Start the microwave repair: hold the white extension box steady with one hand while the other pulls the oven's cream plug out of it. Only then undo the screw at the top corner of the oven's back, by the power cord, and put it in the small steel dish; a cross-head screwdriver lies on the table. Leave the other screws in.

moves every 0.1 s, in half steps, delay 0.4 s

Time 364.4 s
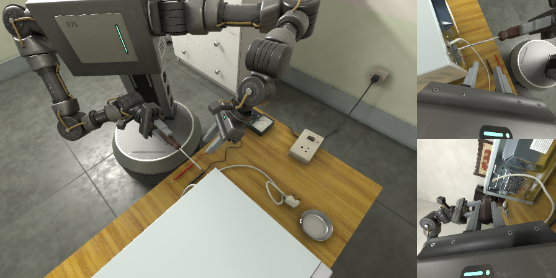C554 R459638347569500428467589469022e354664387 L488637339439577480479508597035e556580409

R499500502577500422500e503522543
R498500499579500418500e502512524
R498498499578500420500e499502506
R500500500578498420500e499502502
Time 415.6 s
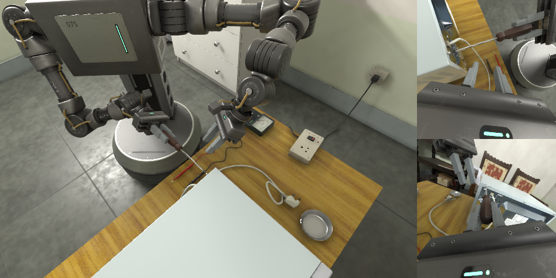C554 R460638346568503426441442444022e357668394 L488637339439577481479508597035e556580409

R502500497
R504498498
R504498498
R504500498
R502500497491500508500
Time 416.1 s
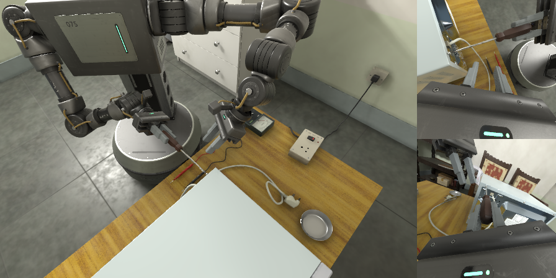C554 R460638346568503426441442444022e357668394 L488637339439577481479508597035e556580409

R502500497475500523500
R502500497457500543500
R503498495440500560500
R503498495432500572500
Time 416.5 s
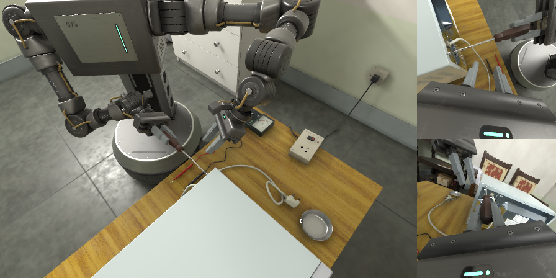C554 R461638345568503426441442444022e358667393 L488637339439577480479508597035e556580409

R503498495427500576500
R502500497424498577500
R503500495424498577500
R503498495424500577500
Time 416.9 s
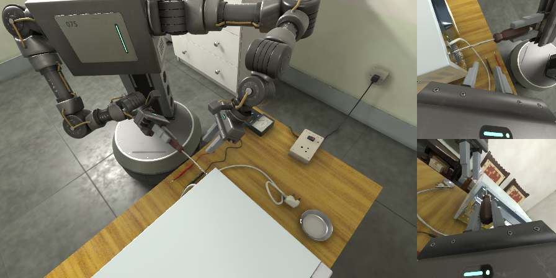C554 R461638345567502426461415463022e358665390 L488637339439577480479508597035e556580409

R505498496426500578500
R505498496426500578500
R505500496423500578500
R503500495423500578500
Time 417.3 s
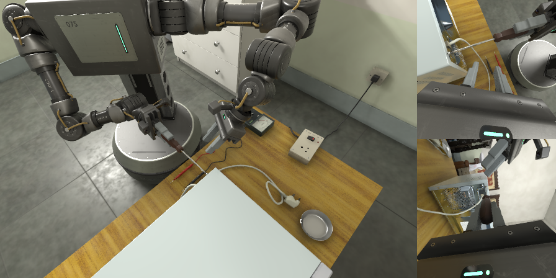C554 R461638345567499426514402513022e357660383 L488637339439577480479508597035e556580409

R503498495423500578500
R503498495424500577500
R505498496424500577500
R505500496423500578500
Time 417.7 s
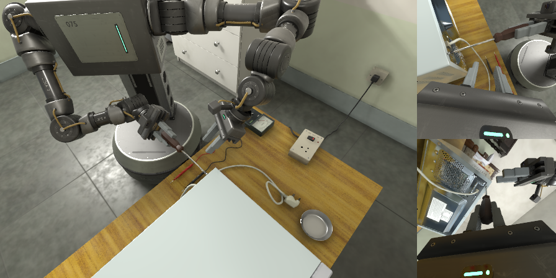C554 R461638345567498426559441555022e357654376 L488637339439577480479508597035e556580409

R505500496424500577500
R505500496424500577500
R505498496424500577500
R505498496424500577500
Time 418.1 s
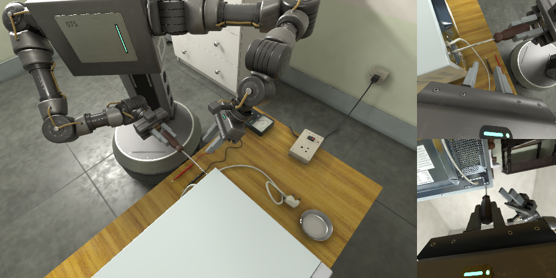C554 R461638345569497428572514568022e357648370 L488637339439577480479508597035e556580409

R505500496423500578500
R504500493439500562500
R504500493468498532500
hold
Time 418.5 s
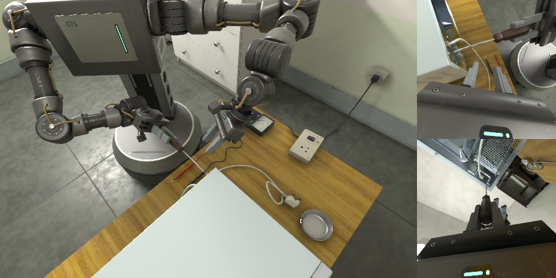C554 R461638345570498429546578543022e358641364 L488637339439577480479508597035e556580409

hold
hold
R498500503499500502500
R493498508505500496500e490526513
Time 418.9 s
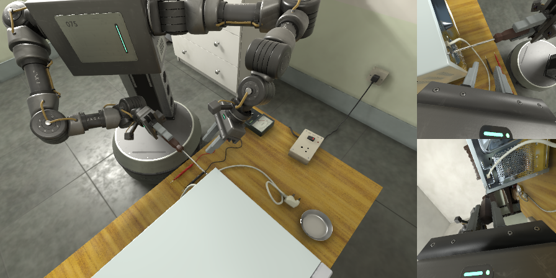C554 R461638345571500430508599507022e359634361 L488637339439577480479508597035e556580409

R494498506529500468500e474568538
R495498502558500439500e471578548
R497498501573500424500
R500498500575500421500
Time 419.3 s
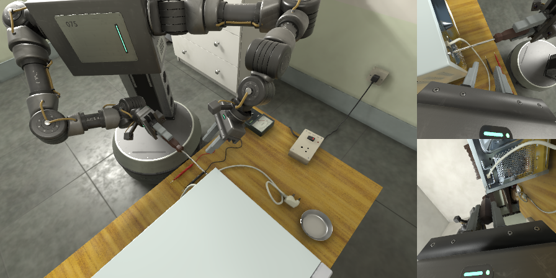C554 R461638346571500430507599507022e359636362 L488637339439577481479508597035e556580409

R500498500574500422500e495540536
R497500501576500423500
R497500501577500422500e497536537
R498500499575500421500
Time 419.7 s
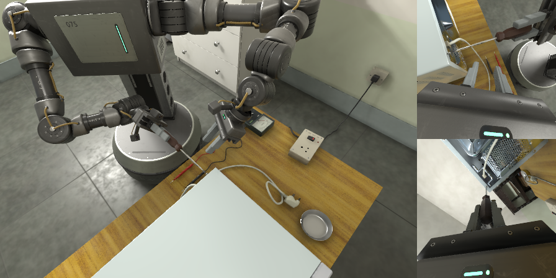C554 R460638346570499429541582540022e355648369 L488637339439577480479508597035e556580409

R500500500575500421500
R499500502574500422500e503532543
R497500501577500422500
R498500499577500422500
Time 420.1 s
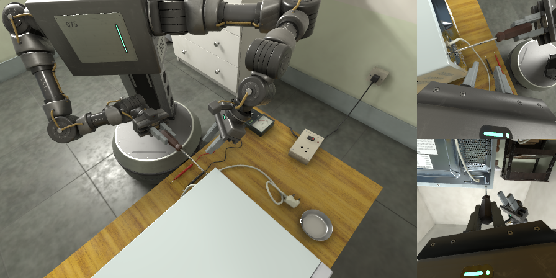C554 R460638346569497427573506569022e355658380 L488637339439577481479508597035e556580409

R500500500575500421500e508526543
R500500500575500421500e507516529
R500500500575498421500e503506511
R500498500571500428500e500498496
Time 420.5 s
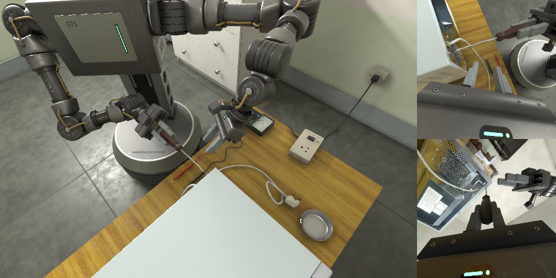C554 R460638346567498426559441555022e356664387 L488637339439577481479508597035e556580409

R499500502546500452500
R499500502517500482500
hold
R500498500
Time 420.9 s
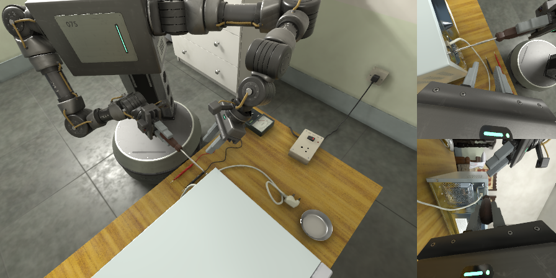C554 R460638346567500426510401510022e357667393 L488637339439577480479508597035e556580409

R500498500500500500500
hold
hold
hold
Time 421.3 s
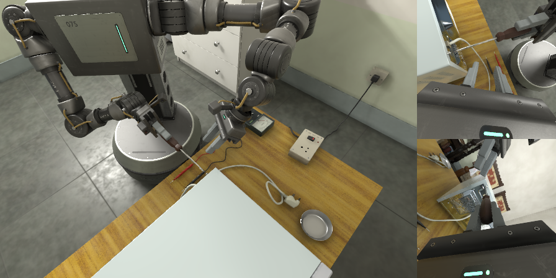C554 R460638346567501426489401489022e357667393 L488637339439577480479508597035e556580409

hold
R502500501
R503500499
R502498497
R502498497
hold
R501500498
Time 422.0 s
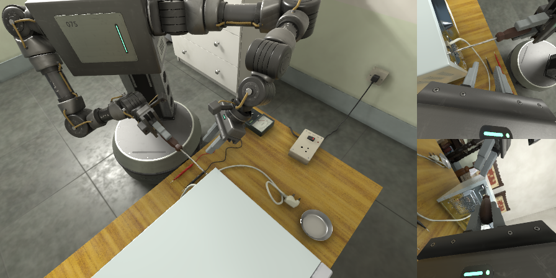C554 R460638346567501426489401489022e357667393 L488637339439577481479508597035e556580409

R501500498491500508500
R502500497477500524500
R501500498459500544500
R501498498441500559500
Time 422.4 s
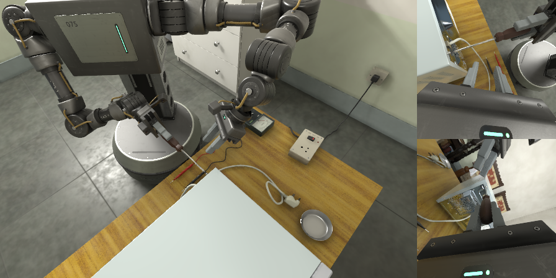C554 R460638345567501426489401489022e358667393 L488637339439577481479508597035e556580409

R502498497431500569500
R504498498429500572500
R504498498427500576500
R504498498427500576500
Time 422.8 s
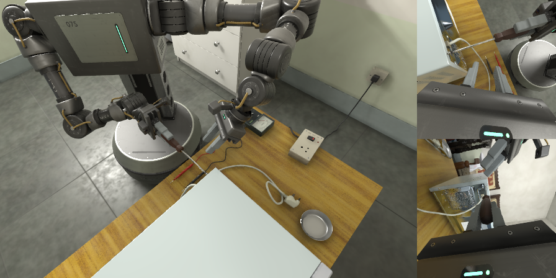C554 R461638345567500425512401511022e357665391 L488637339439577480479508597035e556580409

R505498496427500576500
R505498496425498575500
R505498496425498575500
R505498496425500575500
